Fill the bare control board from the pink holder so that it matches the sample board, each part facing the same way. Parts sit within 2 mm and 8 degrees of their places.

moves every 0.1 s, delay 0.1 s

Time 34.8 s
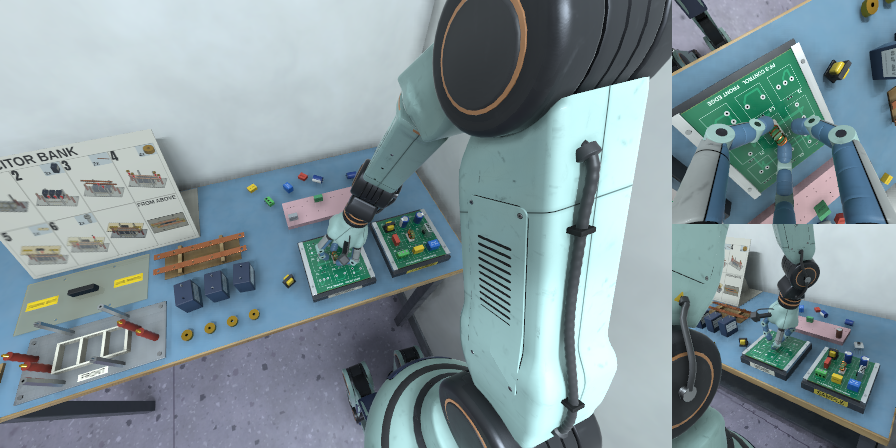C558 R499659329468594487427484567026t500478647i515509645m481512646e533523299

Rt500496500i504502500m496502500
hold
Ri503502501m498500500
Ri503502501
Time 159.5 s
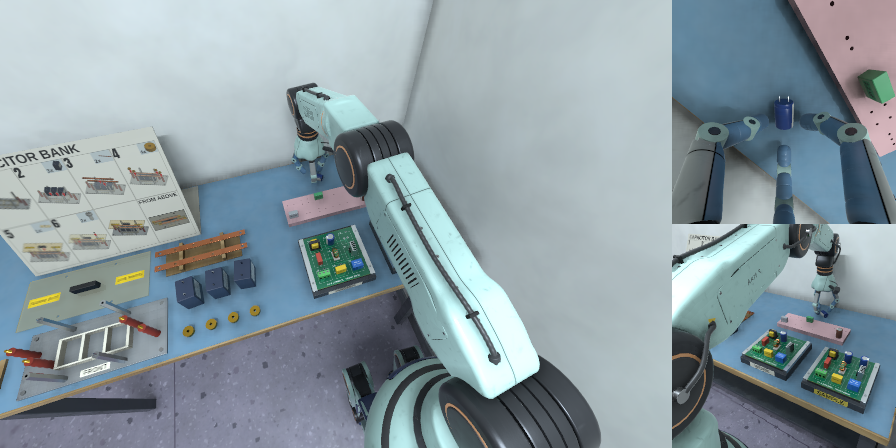C558 R483667408501600499424500435041t500472647i525515646m476514646e515579331

R500505500
hold
R500500500
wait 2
Rt500511500i490494500m509495500
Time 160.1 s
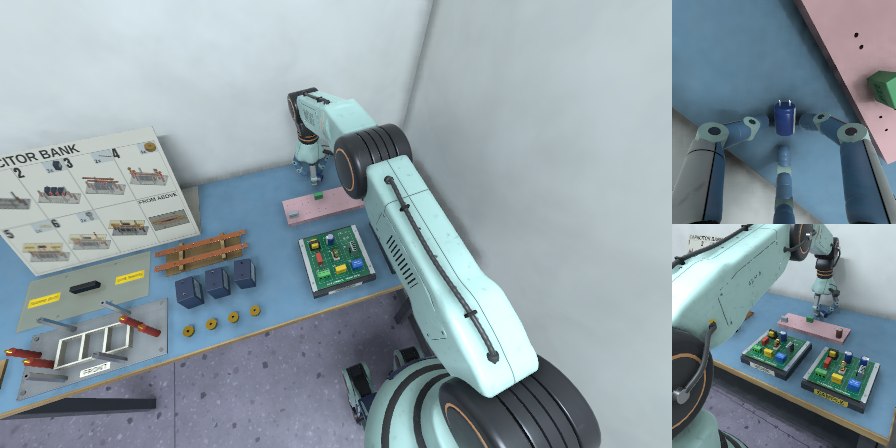C558 R483670408501600499424500435041t500472647i525515646m476514646e514581332

Rt500503499i497498499m503498499
Rt500504499i495497499m505497499
Rt500504498i495497498m505497498
Rt500505499
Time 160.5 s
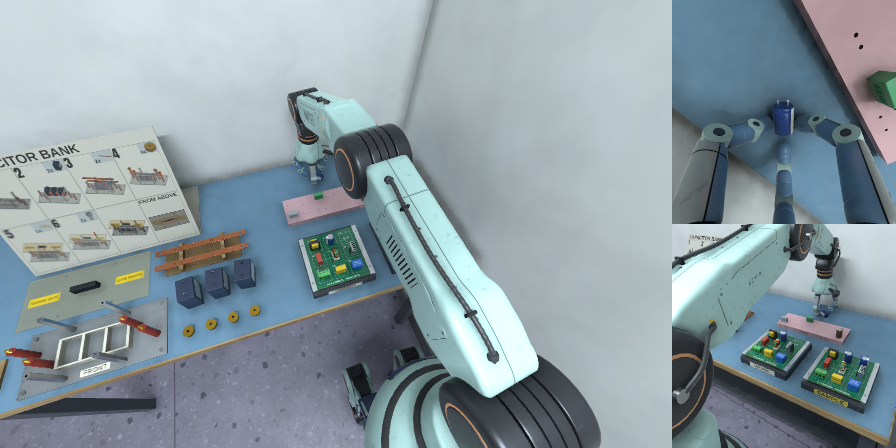C558 R483670408501600499424500435030t500477646i520512646m481511646e514581332

Rt500503501i498499501m502499501
Rt500497501i503501501m501499501
Rt500499500i501500500m498501501
Rt500502499i497498499m502499499
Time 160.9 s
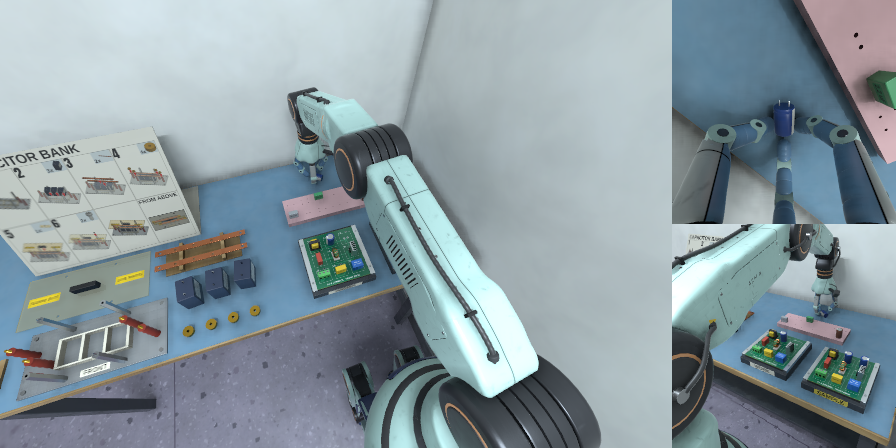C558 R483669408501600499424500435025t500478646i518511646m484510646e514581332

Rt500504499i495497499m503498499
hold
hold
Rt500503499i497497498
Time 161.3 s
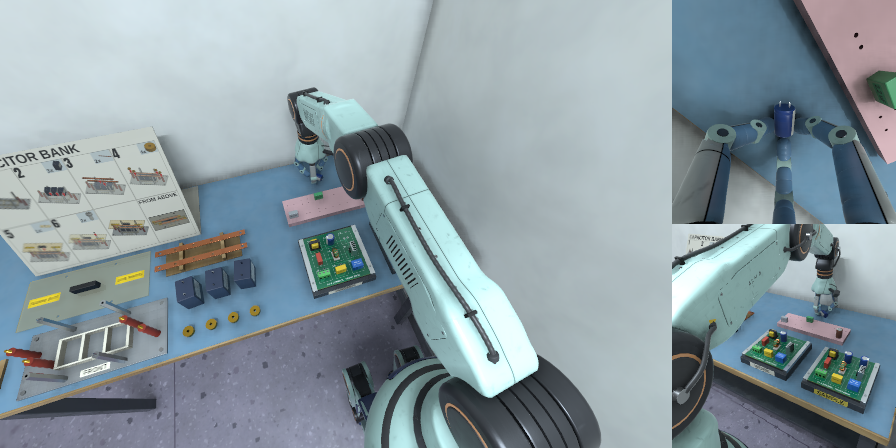C558 R483670408501600499424500435021t500480646i516510646m486508645e514581332

hold
hold
R500495499500502500500i498496499
R501490497499507499500
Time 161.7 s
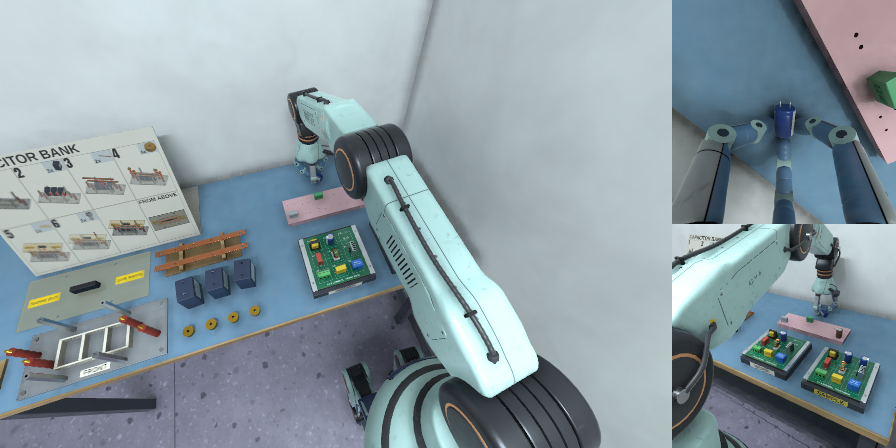C558 R483669408501600499424500436020t500480646i516510646m487508645e514581332

R503483493497518498500
R505478489494530497500
R506475485493539495500
R507476483492544493500
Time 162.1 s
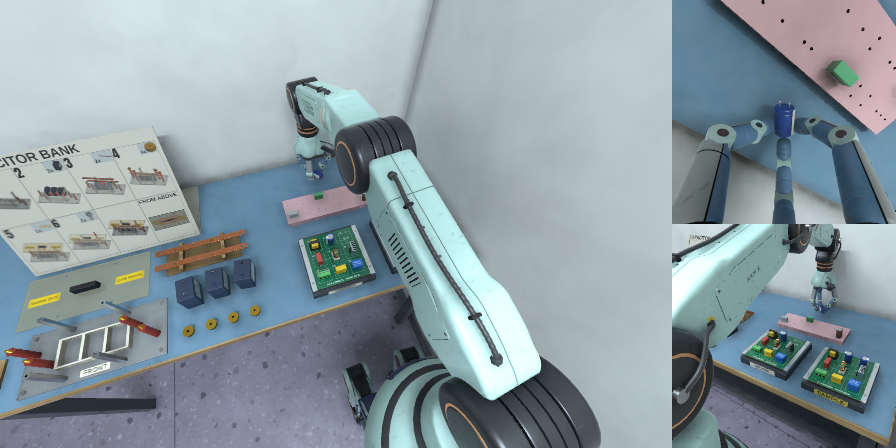C558 R484661404503600493407500464020t500480646i516510646m487508645e515576331

R507479482492545491500
R507484482493546489500
R507491482494546488500
R507496482494545487500
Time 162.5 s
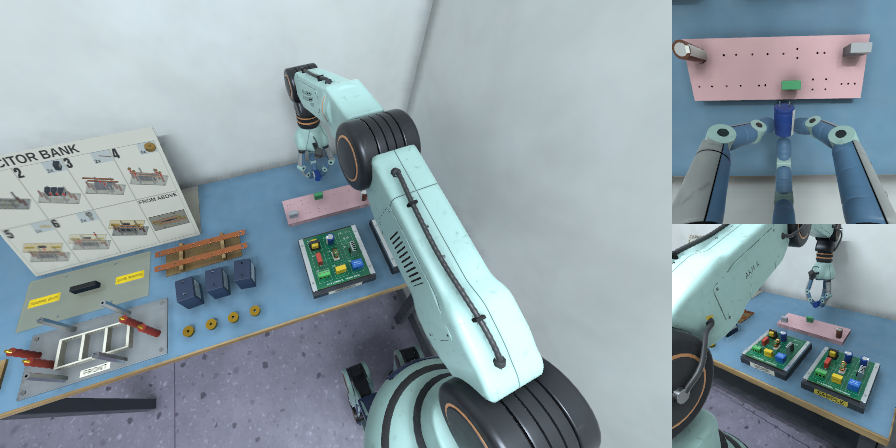C558 R487653396508598480406513530020t500480646i516510646m487508645e515573330

R507499483494544485500
R507500483495544484500
R507501482495543482500
R508501482496543480500
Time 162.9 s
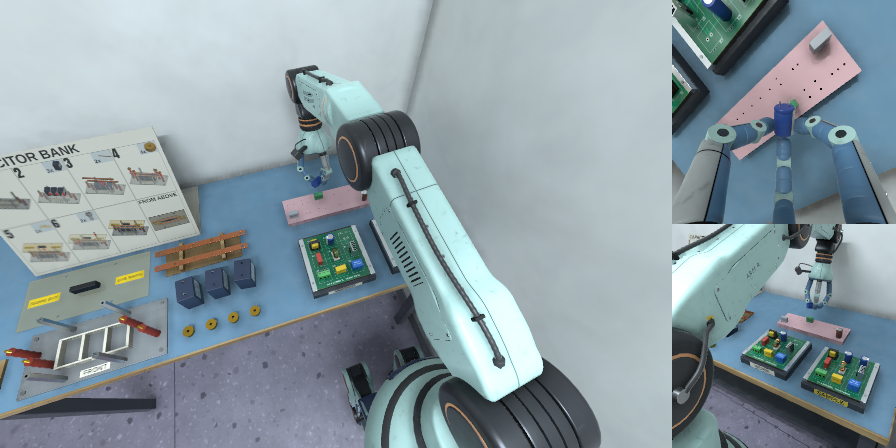C558 R490652388511594467449534579020t500480646i516510646m487508645e515574330

R507501482496543479500
R507500482497542478500
R507500482498540476500
R507500482498540474500
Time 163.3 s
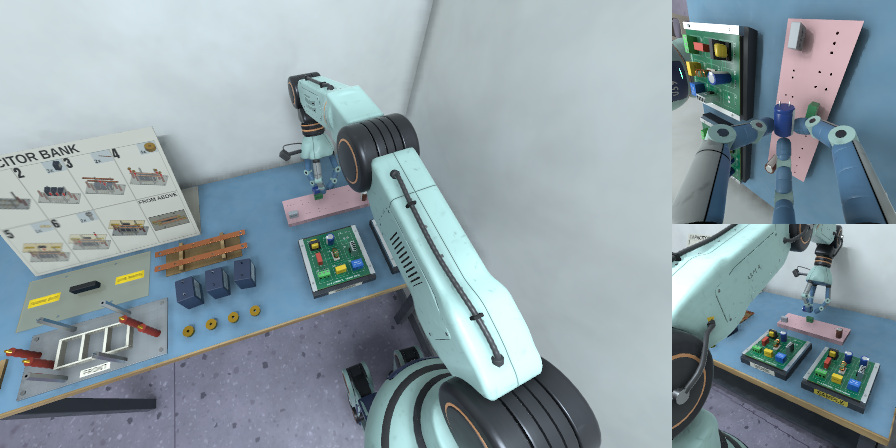C558 R493653380515587454518543588020t500480646i516510646m487508645e516575331

R507501482498539473500
R507503482499539472500
R507505483499537471500
R507507482500537469500
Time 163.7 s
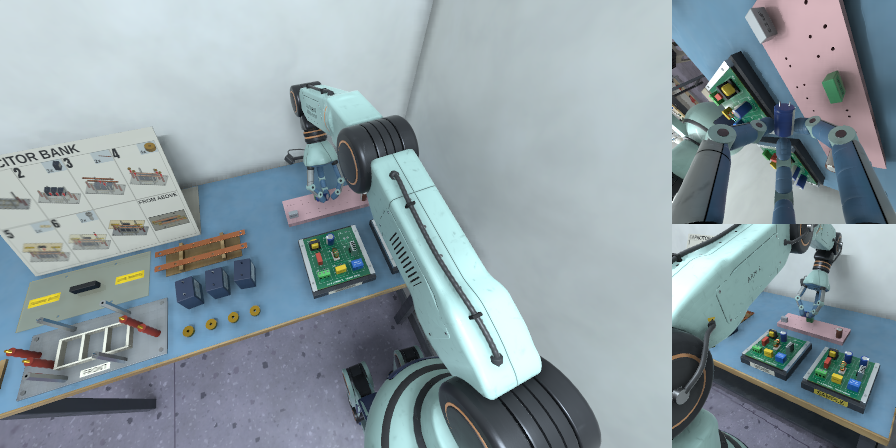C558 R496653372519579442577525559020t500480646i516510646m487508645e516576331

R507510482500535468500
R507511483501533468500
R506513485501528471500
R505514488500523476500
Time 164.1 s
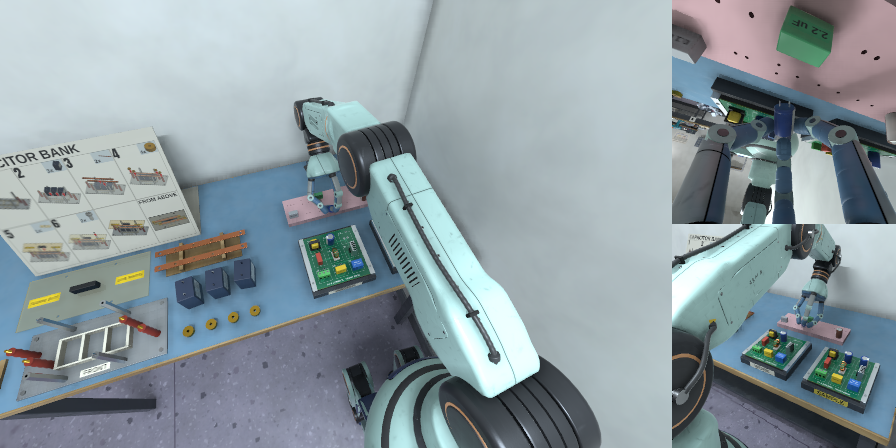C558 R499657364522570432597482513020t500480646i516510646m487508645e516580332

R503512493500514485500
R501508497500506493500
R500504498500502498500
R500502499
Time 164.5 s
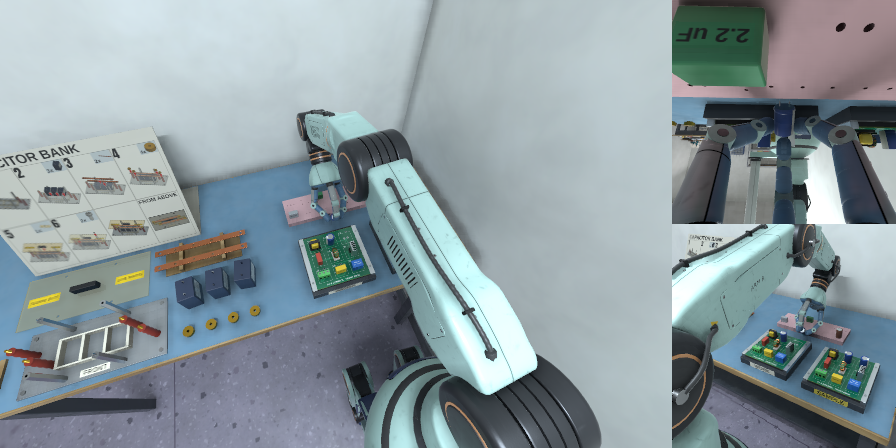C558 R500662361523565428593463496020t500480646i516510646m487508645e516584333

R500500500501500500500
Ri498495498
hold
hold
